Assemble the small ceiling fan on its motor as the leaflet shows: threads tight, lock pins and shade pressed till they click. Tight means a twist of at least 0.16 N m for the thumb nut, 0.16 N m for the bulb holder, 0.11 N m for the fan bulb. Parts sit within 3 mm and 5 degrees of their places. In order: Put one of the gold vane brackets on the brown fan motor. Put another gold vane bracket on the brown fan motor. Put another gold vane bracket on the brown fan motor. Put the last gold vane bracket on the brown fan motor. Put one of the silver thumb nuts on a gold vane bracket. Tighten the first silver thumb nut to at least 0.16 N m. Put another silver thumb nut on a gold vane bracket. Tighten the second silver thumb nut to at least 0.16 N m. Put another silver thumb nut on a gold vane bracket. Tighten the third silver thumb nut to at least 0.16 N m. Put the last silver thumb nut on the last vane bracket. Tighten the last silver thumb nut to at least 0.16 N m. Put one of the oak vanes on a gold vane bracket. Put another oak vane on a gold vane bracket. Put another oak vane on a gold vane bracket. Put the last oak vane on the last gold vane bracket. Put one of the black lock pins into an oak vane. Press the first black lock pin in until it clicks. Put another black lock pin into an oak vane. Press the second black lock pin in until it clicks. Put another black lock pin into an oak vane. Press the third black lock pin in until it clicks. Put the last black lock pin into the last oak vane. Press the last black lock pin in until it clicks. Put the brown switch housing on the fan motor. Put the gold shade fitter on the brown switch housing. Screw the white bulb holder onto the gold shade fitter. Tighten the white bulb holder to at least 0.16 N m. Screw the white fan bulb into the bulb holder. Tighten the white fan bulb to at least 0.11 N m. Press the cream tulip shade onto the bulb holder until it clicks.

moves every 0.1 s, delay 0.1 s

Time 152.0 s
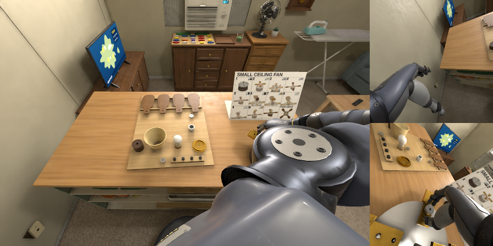C550 R598645347500600500432500574036t515521625i524572626m507572625r490541565l478540558e621537281 L384571240500600500565500424096t515512623i521394624m504394625r487393622l472396602e392548145 E460550

R500501500501478500500l501499501
R500500501501457500500e500515517
R501501501500447500500
R501502500499445500500
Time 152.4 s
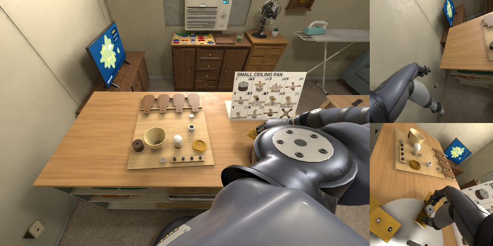C550 R598644347500600501412500548036t515521625i524572626m507572625r490540566l479539560e621540284 L384571240500600500565500424096t515512623i521394624m504394625r487393622l472396602e392548145 E460550

R500501500499444500500e491511539
R500501500500445500500
R500501500500445500500
R500501499499445499500e487508533
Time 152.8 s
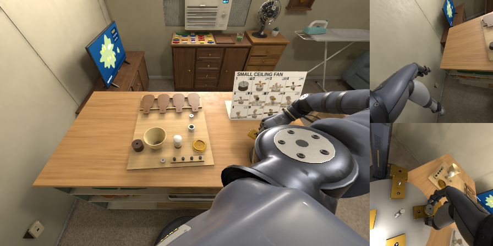C550 R598644347499600501405500468036t515521625i524572626m507572625r490540566l479539560e618545299 L384571240500600500565500424096t515512623i521394624m504394625r487393622l472396602e392548144 E460550

R500502500499445499500
R500502501500445499500
R500502500500444499500
R500501500500444499500e495503509
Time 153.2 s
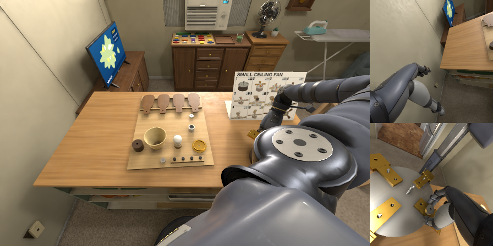C550 R598645347499600500459500409036t515521625i524572626m507572625r490540566l479539560e612548312 L384571240500600500565500424096t515512623i521394624m504394625r487393622l472396602e392548144 E460550

R500501500500445499500
R500501500500445499500
R500501500499445499500
R499501500500445500500e504495493
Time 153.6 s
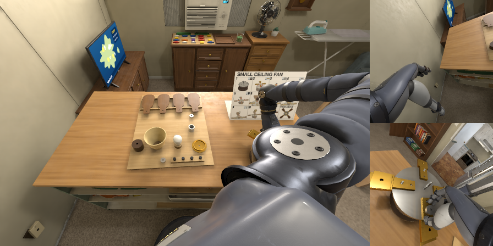C550 R599644347500600500539500408036t515521625i524572626m507572625r490540566l479539560e611548314 L384571240500600500565500424096t515512623i521394624m504394625r487393622l472396602e392548145 E460550

R499501500500445500500
R500501500500446500500
R500501500500446500500
R499500500501446500500e508483479
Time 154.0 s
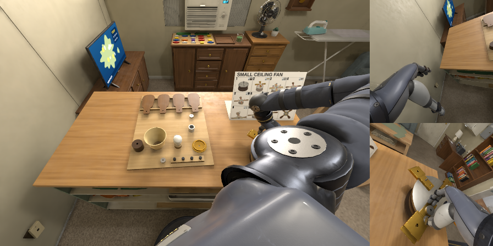C550 R598645347500600499594500467036t515521625i524572626m507572625r490540566l479539560e613545311 L384571240500600500565500424096t515512623i521394624m504394625r487393622l472396602e392548145 E460550

R499501500501445500500
R500501499501449500500t500505500i500495500m500496500
R500500499500468500500t500506500i500494500
R500501499i500494500m500495500
